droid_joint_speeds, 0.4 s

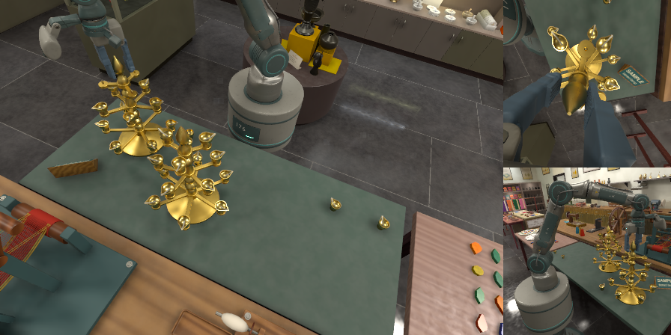R joints 33 22 85 0 73 78, 502 -302 325, 0 1 -100, 94 -35 0, 43. Torso joints 158. Base. Camera 921 423 878, -53 -25 -81, -54 84 9

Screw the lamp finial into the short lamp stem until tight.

[-0.06, -0.07, 0.09, -0.01, -0.02, -2.18, 0.53, 0.000, 0.000, 0.000, 0.000]
